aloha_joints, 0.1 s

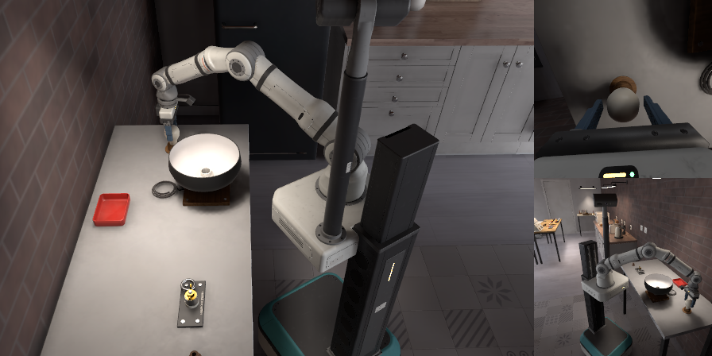R joints -27 57 65 0 58 -28, 674 311 86, 0 0 -100, -82 58 0, 73. Torso joints 568. Base. Camera -765 840 1191, 62 -42 -67, -54 -84 2
[-0.469, 0.993, 1.140, -0.002, 1.011, -0.485, 0.66, 0.568, 0.000, 0.000, 0.000]

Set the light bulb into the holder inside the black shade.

[-0.469, 1.001, 1.140, -0.002, 1.003, -0.485, 0.66, 0.568, 0.000, 0.000, 0.000]
